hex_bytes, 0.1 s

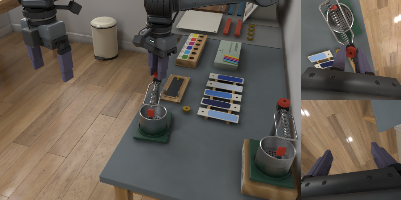R -235 358 618, 0 100 0, 84 0 -54, 94. L 27 435 737, 0 100 0, -67 0 74, 26. Base. Camera 603, 1 59 81, 100 -1 0

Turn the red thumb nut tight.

8008008008008008000008008008008038018E0FFF800800800
